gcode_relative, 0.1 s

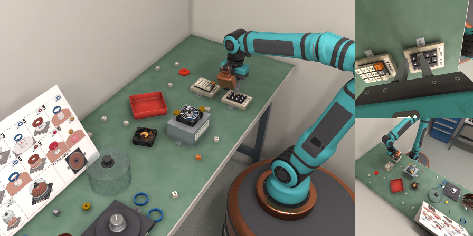R 410 -39 849, -2 0 -100, -99 -16 2, 30. Base. Camera -305 1113 1817, 51 -57 -65, -75 -67 -1

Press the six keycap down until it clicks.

G91 G1 X1.7 Y0.5 Z12.4 A0.0 B0.0 C0.0 S29.9
